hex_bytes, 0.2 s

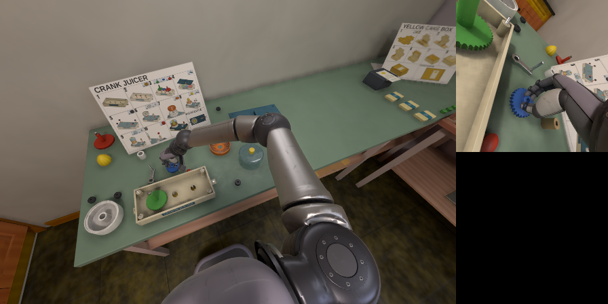R -241 611 359, 0 100 1, -99 0 14, 10, tips 13 28 104, 20 51 105, 5 52 105, -8 34 51. Base. Head -22 55. Camera 634, 0 82 57, 100 0 0

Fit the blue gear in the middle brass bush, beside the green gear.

80B7F97E2800800800FFF8008008008008008008008008008008007ED800800800800800
